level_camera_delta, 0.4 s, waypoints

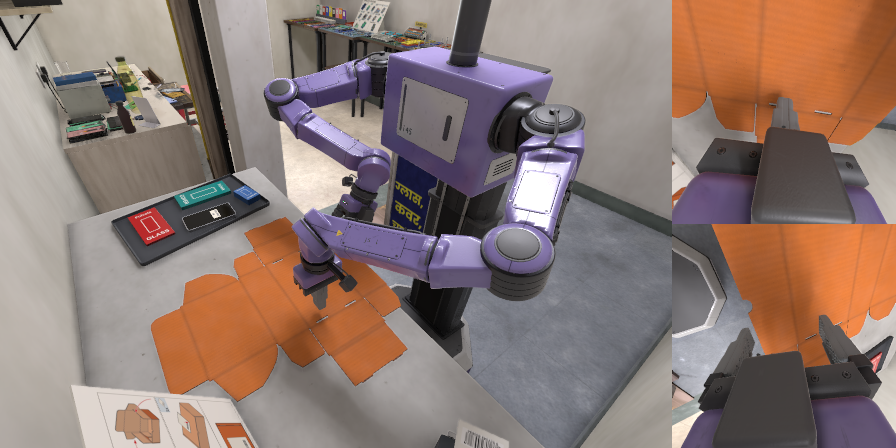R 22 601 682, -35 91 -24, -75 -42 -51, 94. L -38 622 488, 0 100 0, 82 0 57, 0. Base. Camera 1465, 0 63 78, 100 0 0

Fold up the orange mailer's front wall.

R491546494500500500500 L500538500500500500500 B500500500
